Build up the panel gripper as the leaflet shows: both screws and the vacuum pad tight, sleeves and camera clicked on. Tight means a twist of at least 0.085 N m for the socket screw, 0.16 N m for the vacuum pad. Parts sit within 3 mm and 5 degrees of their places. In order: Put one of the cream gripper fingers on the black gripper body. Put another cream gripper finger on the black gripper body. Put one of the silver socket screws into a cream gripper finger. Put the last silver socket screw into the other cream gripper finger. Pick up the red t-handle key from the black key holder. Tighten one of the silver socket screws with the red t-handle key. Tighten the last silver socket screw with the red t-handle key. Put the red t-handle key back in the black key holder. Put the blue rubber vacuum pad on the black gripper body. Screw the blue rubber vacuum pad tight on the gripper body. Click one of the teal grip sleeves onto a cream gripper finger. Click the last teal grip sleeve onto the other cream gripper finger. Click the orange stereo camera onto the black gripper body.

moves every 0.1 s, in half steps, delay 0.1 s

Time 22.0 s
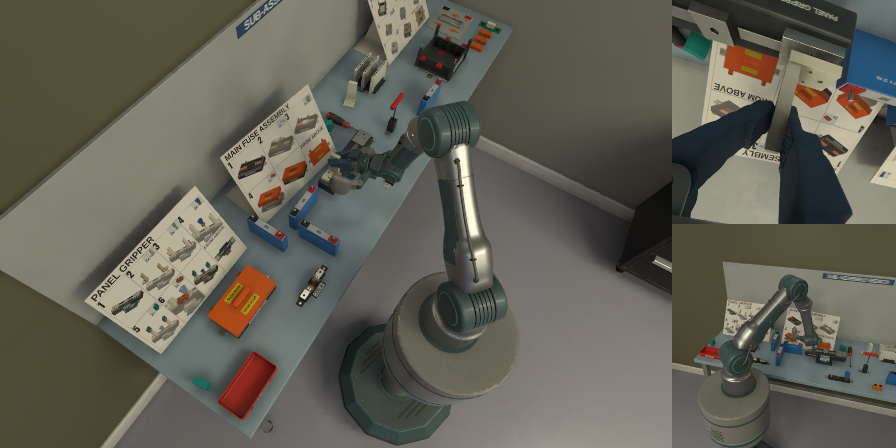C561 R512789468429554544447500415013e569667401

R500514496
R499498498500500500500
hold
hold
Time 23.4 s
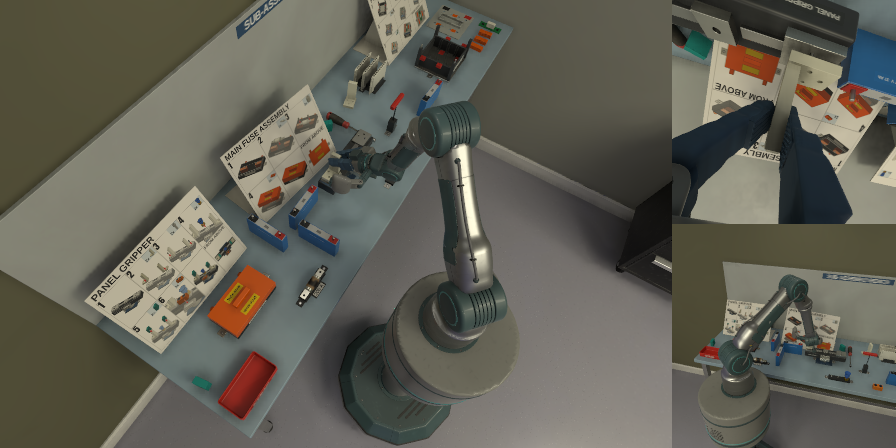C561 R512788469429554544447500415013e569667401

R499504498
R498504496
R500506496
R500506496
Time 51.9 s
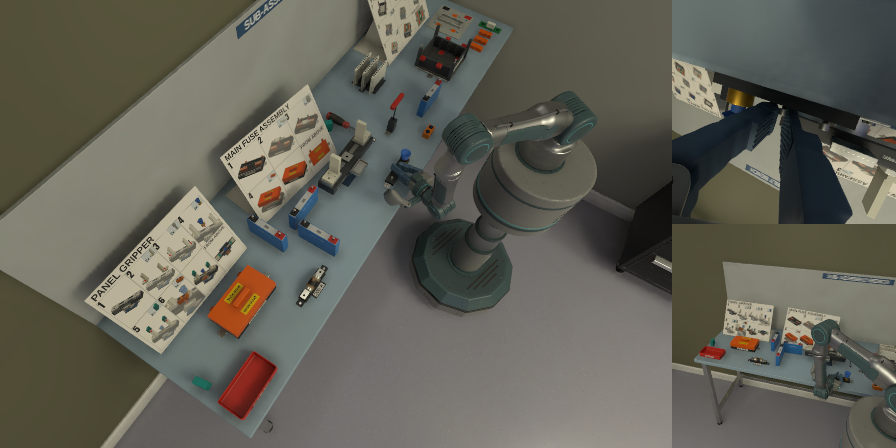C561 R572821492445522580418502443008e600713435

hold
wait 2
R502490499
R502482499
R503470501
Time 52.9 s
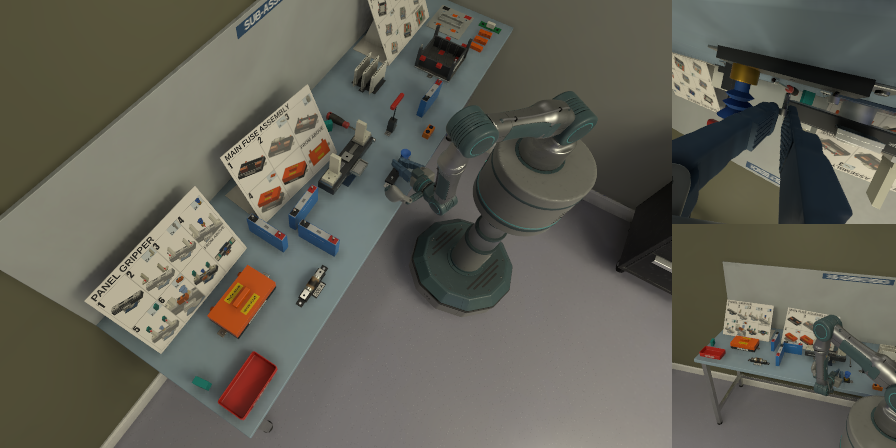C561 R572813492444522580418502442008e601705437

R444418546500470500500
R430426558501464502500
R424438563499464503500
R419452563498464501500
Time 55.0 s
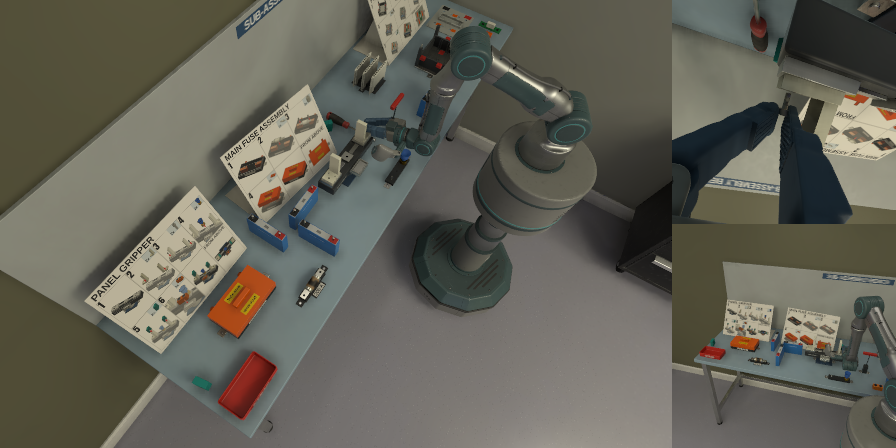C561 R539796518414523546453501412008e601686486

R502496499
hold
hold
R504498500
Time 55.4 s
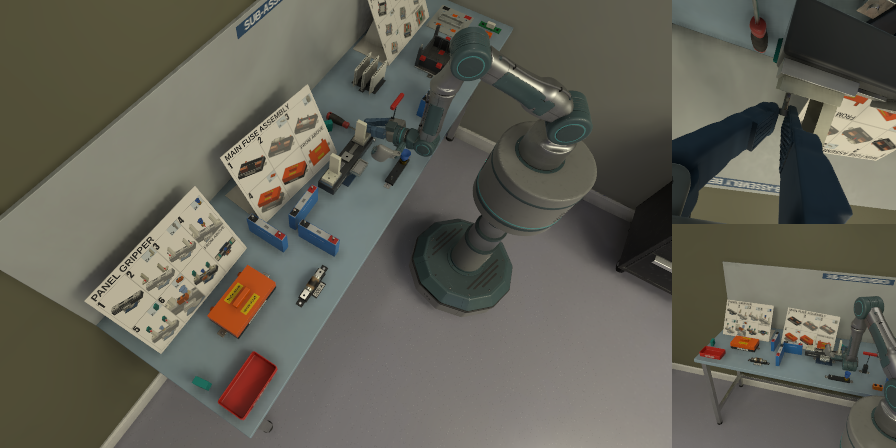C561 R538796517414523546453501412008e601687486

hold
hold
hold
R504494498
R504492498
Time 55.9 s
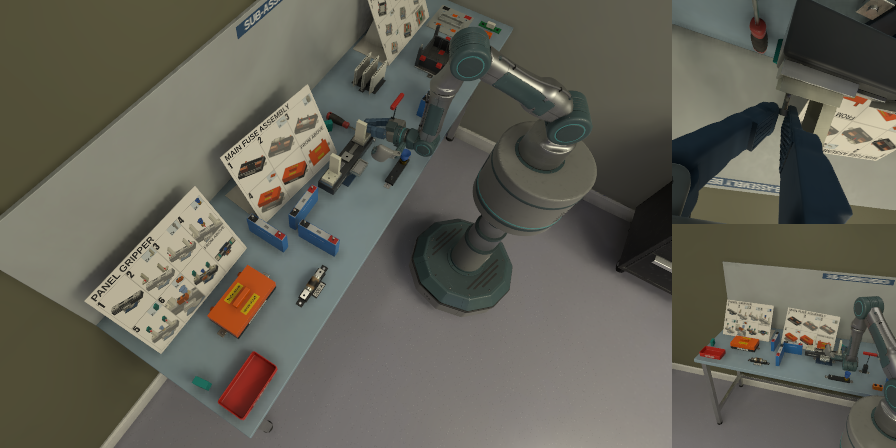C561 R539796517414523546453501412008e601687486

hold
hold
R502500499
R502504499
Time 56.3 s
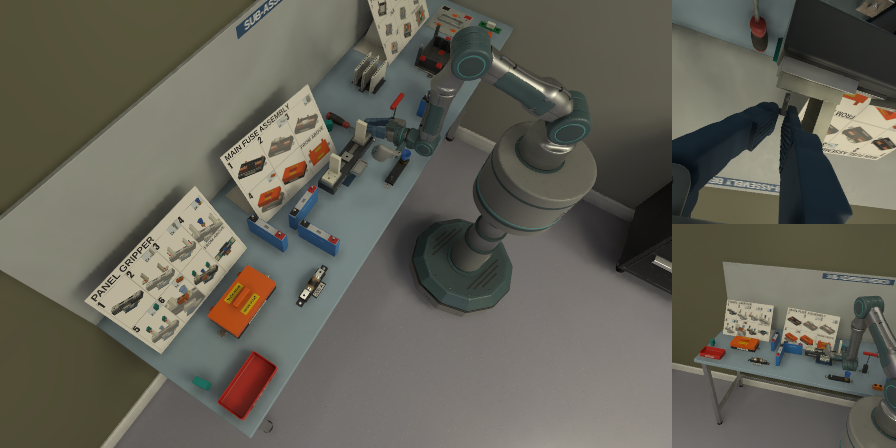C561 R539795517414523546453501412008e601686486

R503508501
R503496501
R503492501
R504492498
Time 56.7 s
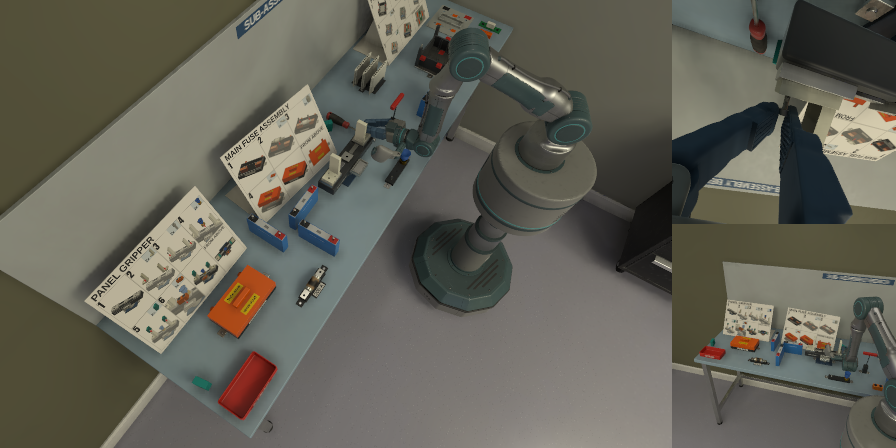C561 R538796517414523546453501412008e600687486

hold
hold
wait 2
R504494500
hold
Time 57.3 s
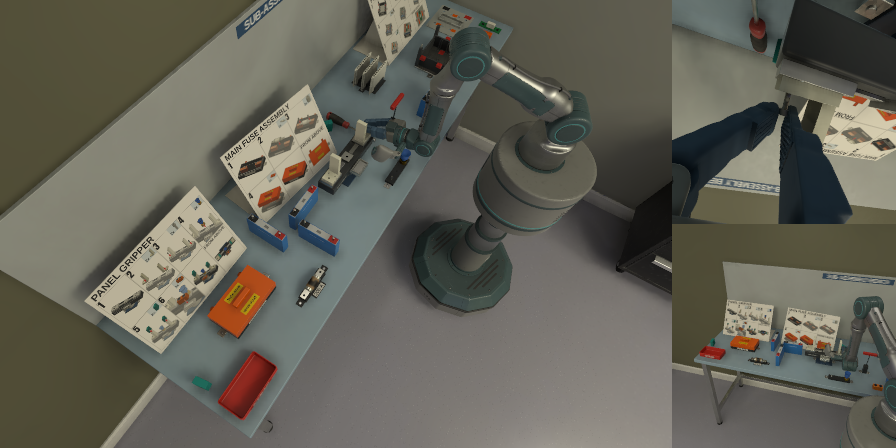C561 R539796517414523546453501412008e601687486

R503494501
R500496500
R498498501
R500502500
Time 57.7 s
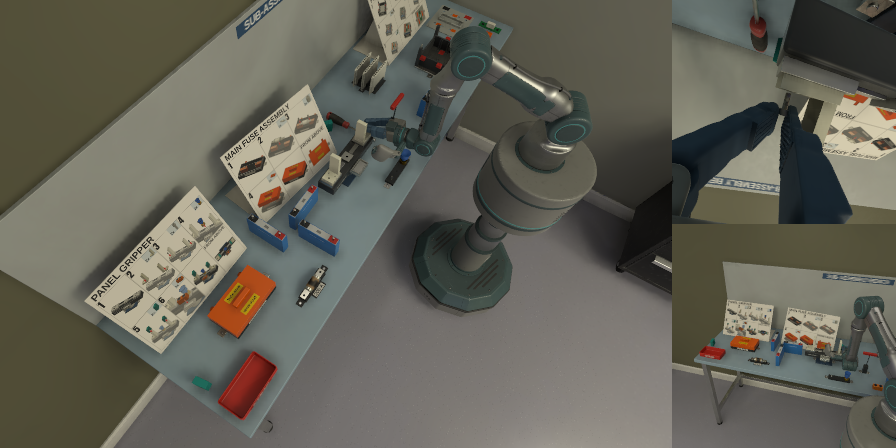C561 R538795517414523546453501412008e601686486

R503506501
R504508500
R504508500
R504510498
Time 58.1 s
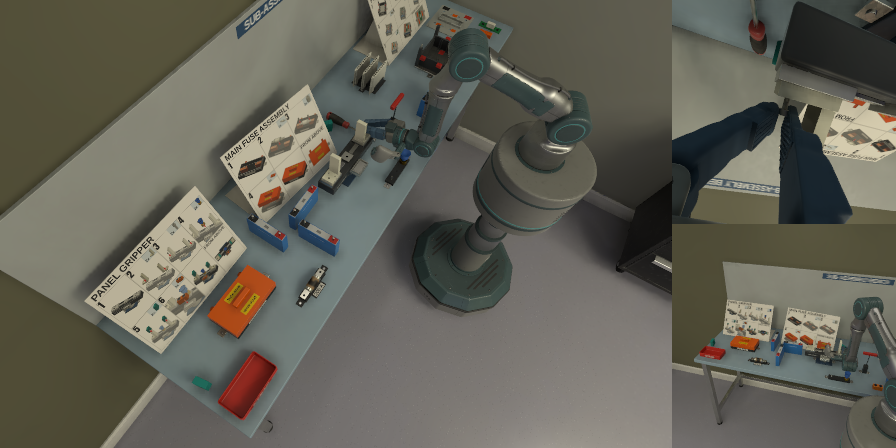C561 R538797517414523546453501412008e600688486

R502510499
R502510499
R503504501
R503496501
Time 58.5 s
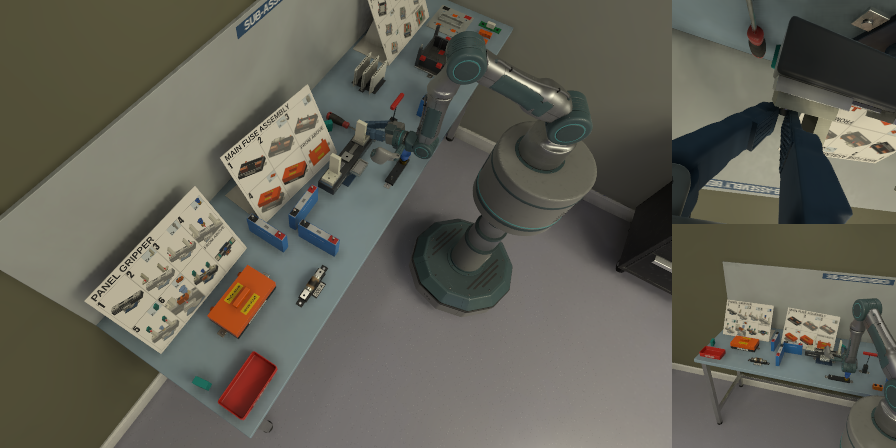C561 R538799517414523546453501412008e599690486

hold
hold
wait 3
R504496498500500500510
R504496498500500500507
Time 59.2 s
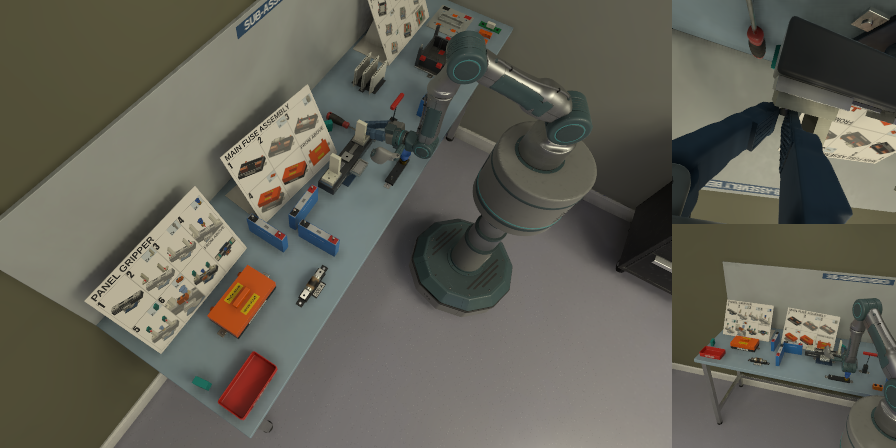C561 R538799517414523545453501412008e599690486

hold
R502498499
hold
R501498497
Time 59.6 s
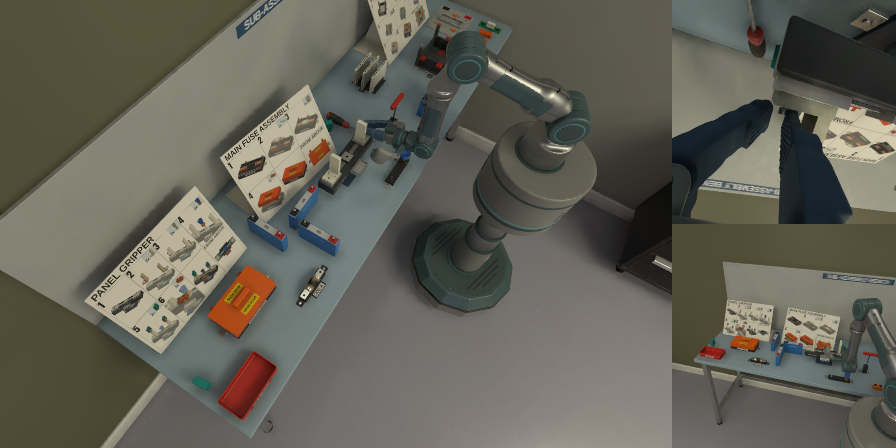C561 R538799517414523546453501412015e599690486

R500496496
hold
hold
hold
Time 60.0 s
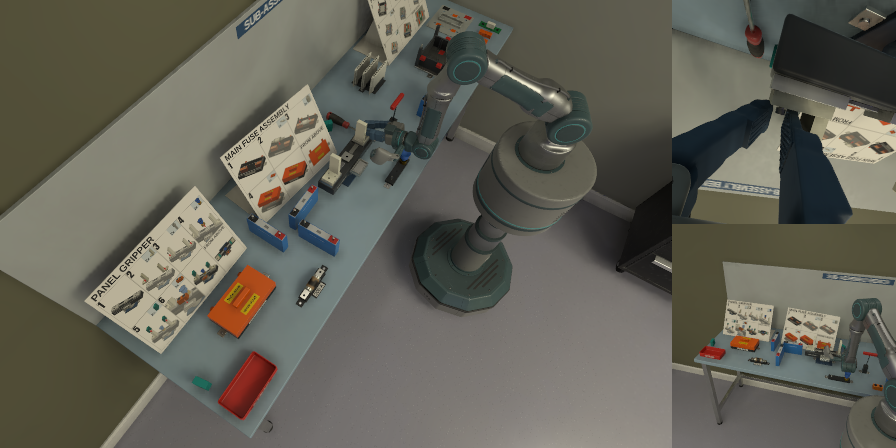C561 R538799517414523545453501412015e599690485

R504486500
R507474497
R528462480500502500500
R553462457500504500503
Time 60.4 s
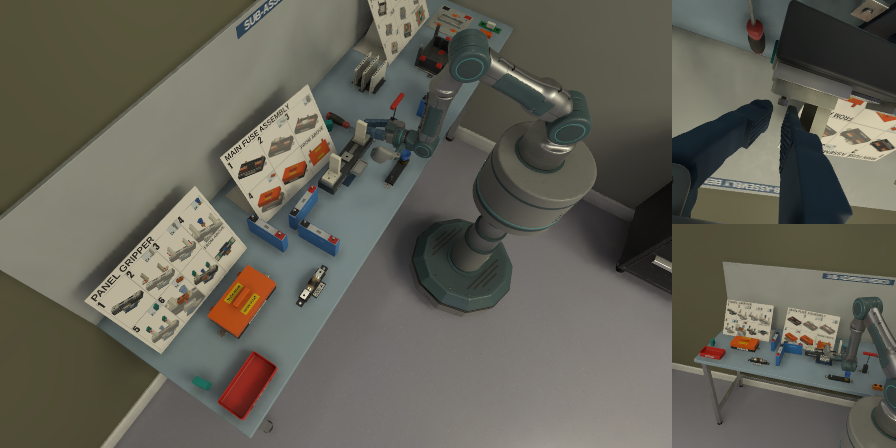C561 R539796516414523546453501412015e600687485

R571474431497508499500
R579494414496512497500
R581514404496516495500
R578528403497516495500
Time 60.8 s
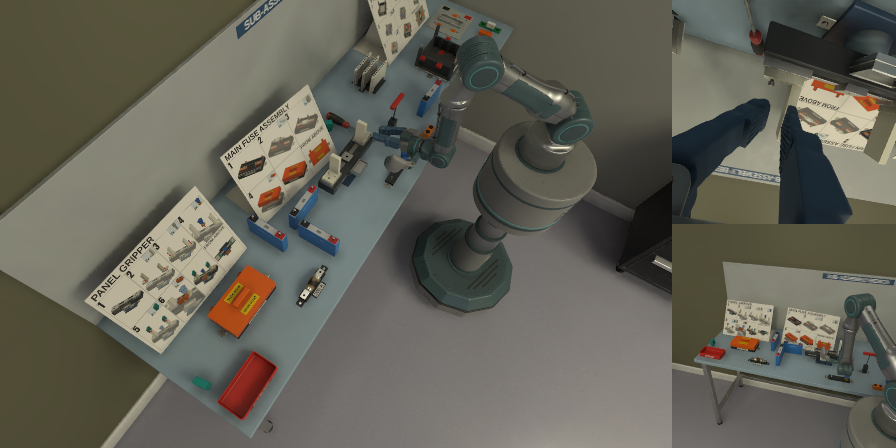C561 R552792502417526550448500415018e603681471

R574544408497516495500
R566556416497514495500
R551564434498512496500
R532564456498510496500
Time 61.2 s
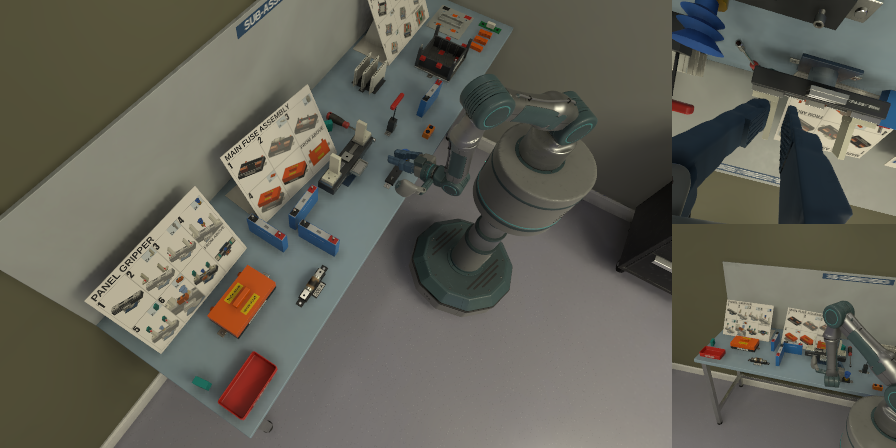C561 R566802484424529558440500420018e606688444

R515552480
R504532494
R501514502
hold
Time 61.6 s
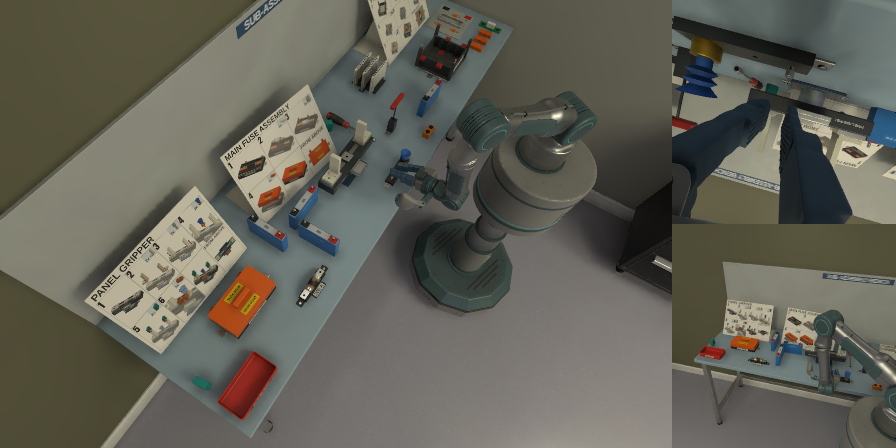C561 R568812480426531560437500423018e605698434

R502498499498500501500
hold
hold
R495508504
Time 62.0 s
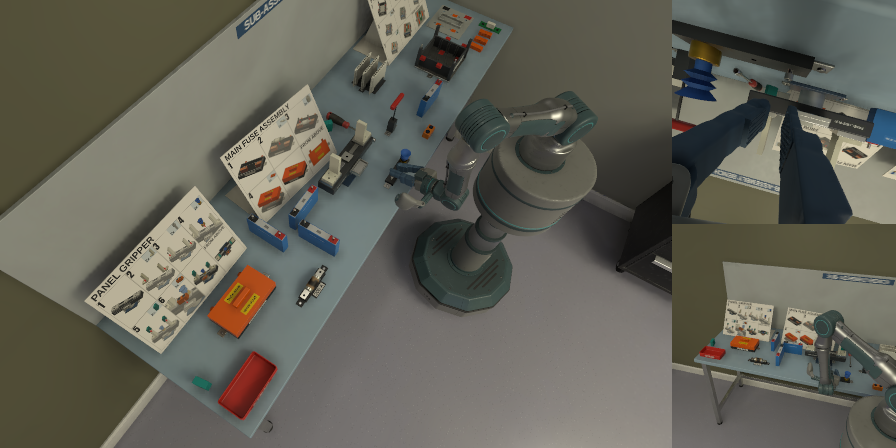C561 R568812480426531560437500423018e605698434

R491520509502502499500
R491530509
R494532505
R497528504
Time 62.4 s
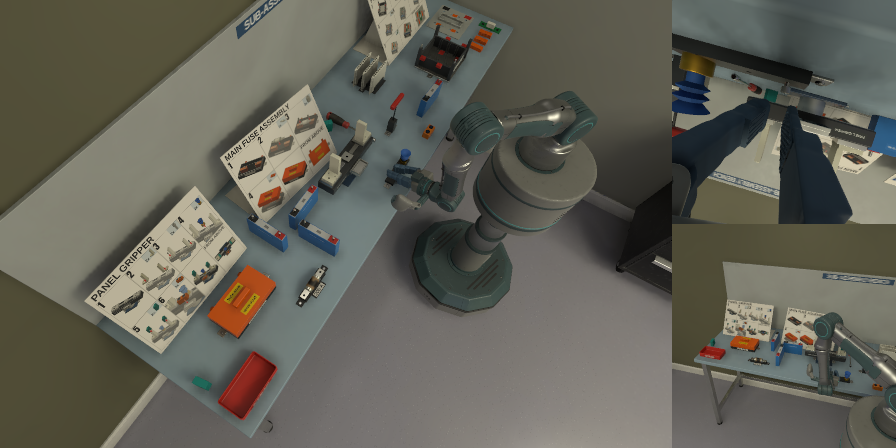C561 R566817481427531561436501423018e603702435

R502522504
R506512504
hold
R505498502
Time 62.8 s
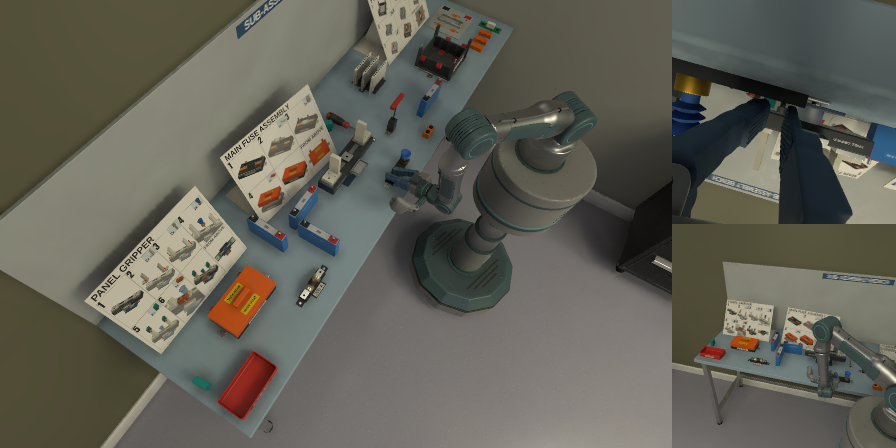C561 R566821482427531561436501423018e601708436

hold
R503498501500500500482
hold
hold
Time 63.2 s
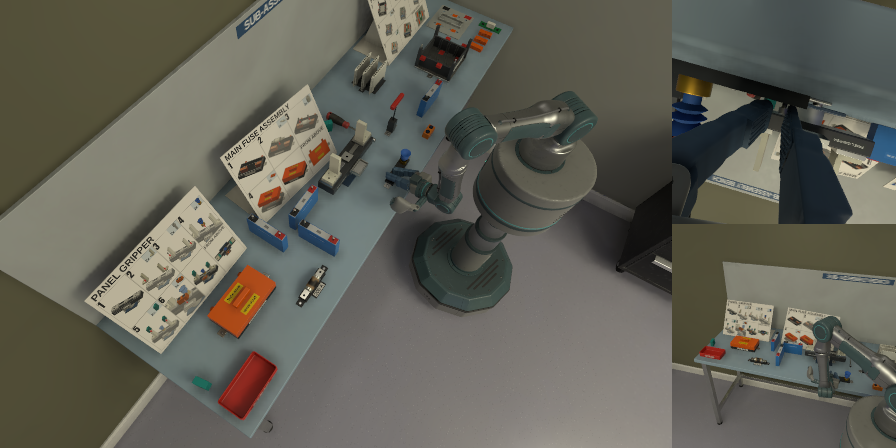C561 R566821482427531561436501423008e601708436

hold
hold
hold
R502490499
R502482499
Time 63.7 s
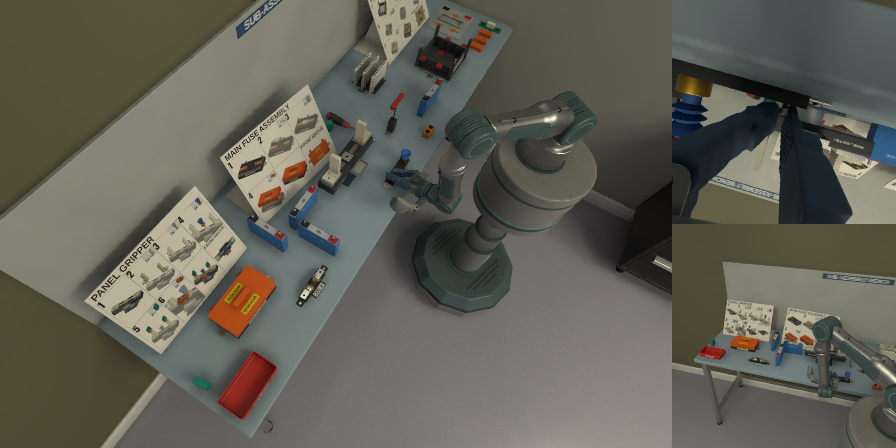C561 R566821482427531561436501423008e601708436

R503470501
R502460499
R491442491501502502500
R479424479501504502500
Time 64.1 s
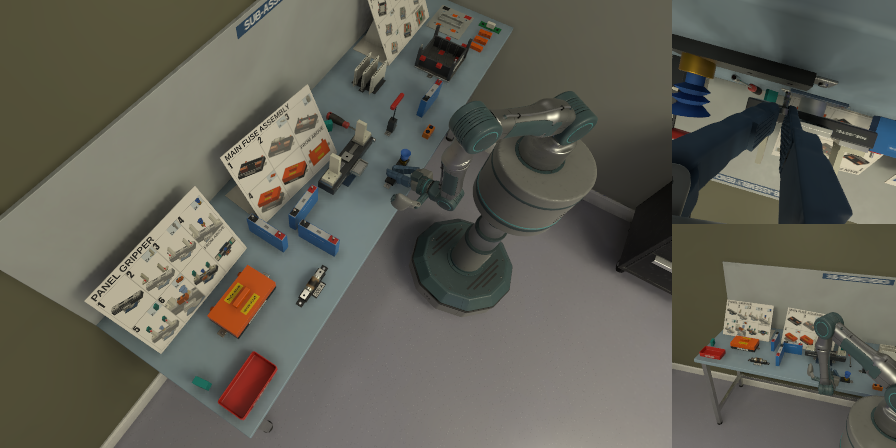C561 R566815482427531561436501423008e602703436

R459414464500506500500
R442414452500508500500
R427422444500508500500
R419430441498508501500
